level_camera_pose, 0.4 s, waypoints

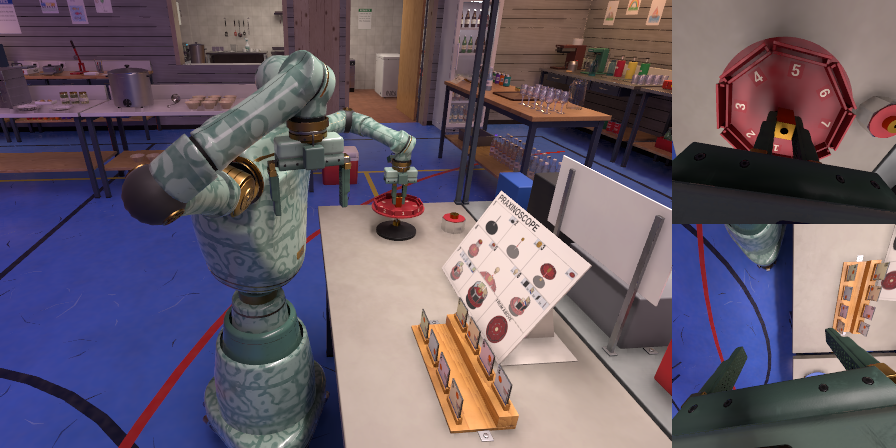R -44 295 688, 2 100 0, 96 -2 28, 110. L 229 587 1402, -1 100 -1, 100 1 8, 22. Base. Camera 715, 0 44 90, 100 0 0
R489574422502600500596498528110 L557647600499600499600501508022 B500500500

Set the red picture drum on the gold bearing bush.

L557658600499600499600501508000
